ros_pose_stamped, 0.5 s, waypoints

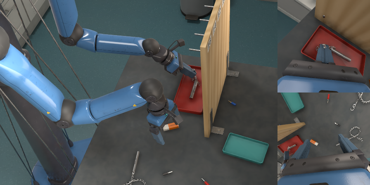R 532 -88 182, 13 7 -99, -29 -95 -11, 94. L 508 306 34, 70 15 -70, 34 -93 15, 4. Camera 894 -938 1476, -30 58 -76, 94 31 -14
right_pose: {position: {x: 0.5316, y: -0.0881, z: 0.1819}, orientation: {x: -0.986, y: 0.148, z: -0.062, w: 0.044}}
right_gripper: {position: 0.0940}
left_pose: {position: {x: 0.5085, y: 0.3057, z: 0.0336}, orientation: {x: 0.902, y: 0.190, z: 0.387, w: 0.000}}
left_gripper: {position: 0.0044}

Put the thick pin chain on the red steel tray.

left_pose: {position: {x: 0.5082, y: 0.3053, z: 0.0337}, orientation: {x: 0.902, y: 0.191, z: 0.388, w: 0.004}}
left_gripper: {position: 0.0324}
